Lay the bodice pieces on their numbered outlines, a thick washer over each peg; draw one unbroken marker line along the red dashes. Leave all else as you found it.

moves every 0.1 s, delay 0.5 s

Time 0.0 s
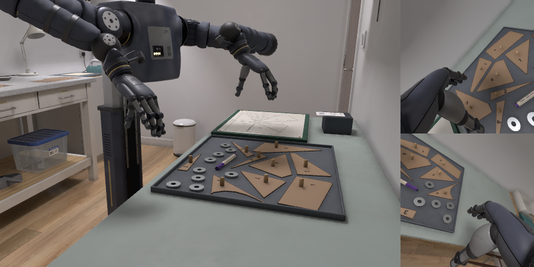C515 R462554460500600500582500443096t515488623i521606624m504606625r487607622l472604602e371467465 L542542524500600500418500557096t515512623i521394624m504394625r487393622l472396602e566502606

hold
B500500497
B500500488
B500500476
B500500464
R498500499 B500500453
L498500499 B500500444
B500500437
B500500431
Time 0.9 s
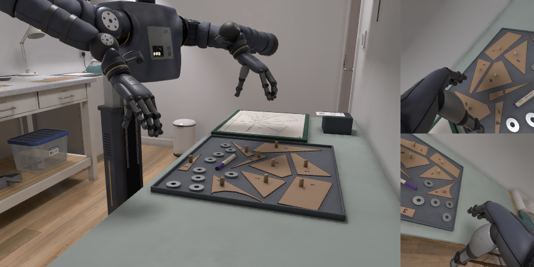C515 R458553460500600500580500440096t515488623i521606624m504606625r487607622l472604602e367467467 L541542521500600500420500560096t515512623i521394624m504394625r487393622l472396602e567502602

R499500500 B500500426
B500500423
L499499499 B500500423
B500500424
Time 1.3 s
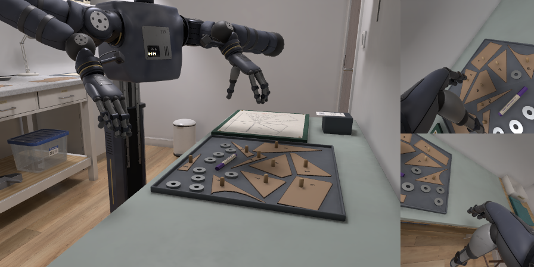C515 R437553458500600500569500428096t515488623i521606624m504606625r487607622l472604602e349466481 L528542505500600500431500572096t515512623i521394624m504394625r487393622l472396602e568502580

B500500428
L501500501 B500500433
B500500439
B500500447
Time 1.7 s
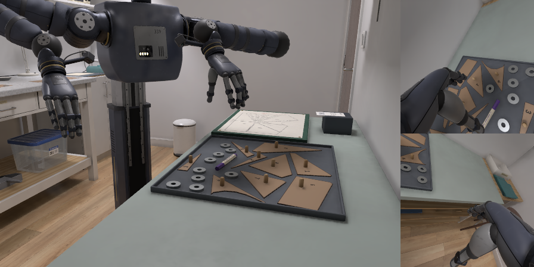C515 R408554462500600500550500414096t515488623i521606624m504606625r487607622l472604602e328466504 L508542486500600500450500586096t515512623i521394624m504394625r487393622l472396602e564502550

B500500457
R501500500 L501500500 B500500468
R502500500 L502500500 B500500480
B500500492
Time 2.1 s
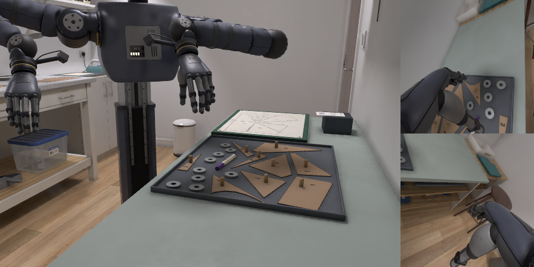C515 R384554471500600500532500405096t515488623i521606624m504606625r487607622l472604602e314466529 L486542474500600500469500595096t515512623i521394624m504394625r487393622l472396602e554502525

R502499500 L502500501 B500500498
B500500499
B500500497
B500500495
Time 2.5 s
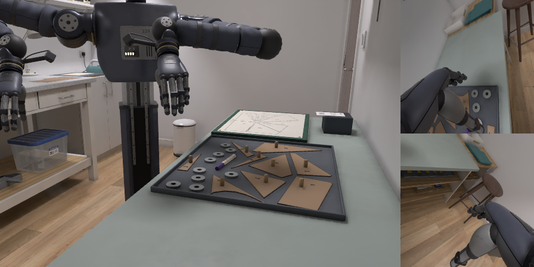C515 R372554477500600500522500402096t515488623i521606624m504606625r487607622l472604602e309466542 L475542469500600500479500598096t515512623i521394624m504394625r487393622l472396602e548502514

B500500493
B500500492
L500500500 B500500491
R500500500 B500500489
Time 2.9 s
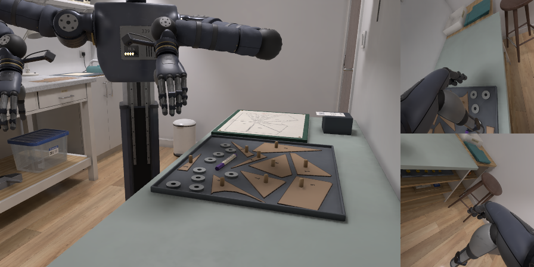C515 R372553477500600500521500402096t515488623i521606624m504606625r487607622l472604602e309467543 L475542469500600500479500598096t515512623i521394624m504394625r487393622l472396602e548502513

B500500488
B500500487
B500500486
B500500485
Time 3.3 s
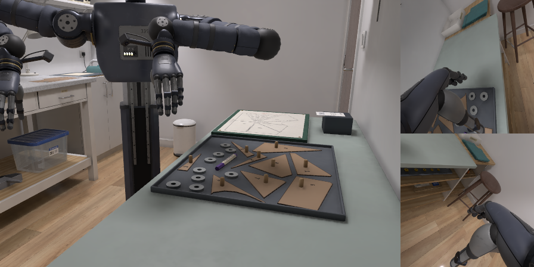C515 R370553479500600500519500402096t515488623i521606624m504606625r487607622l472604602e308467546 L472542469500600500482500598096t515512623i521394624m504394625r487393622l472396602e546502511

B500500485
B500500484
B500500483
B500500483
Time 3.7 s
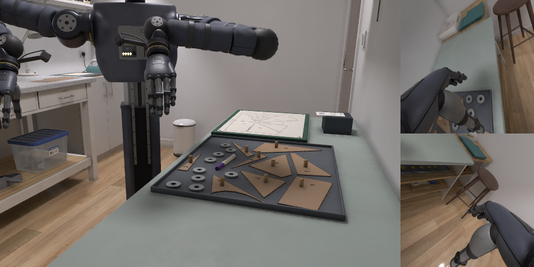C515 R366554482500600500515500401096t515488623i521606624m504606625r487607622l472604602e307467551 L467542467500600500485500599096t515512623i521394624m504394625r487393622l472396602e543502506

B500500483
B500500482
B500500482
B500500483
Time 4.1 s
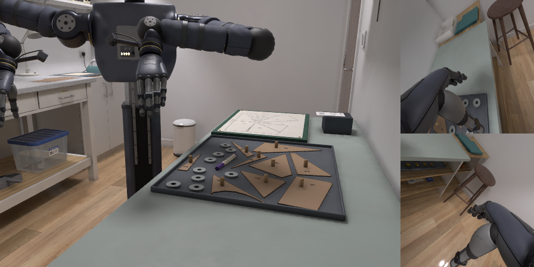C515 R361553486500600500510500400096t515488623i521606624m504606625r487607622l472604602e305467558 L461542466500600500490500600096t515512623i521394624m504394625r487393622l472396602e539502501

B500500483
B500500483
B500500484
B500500485
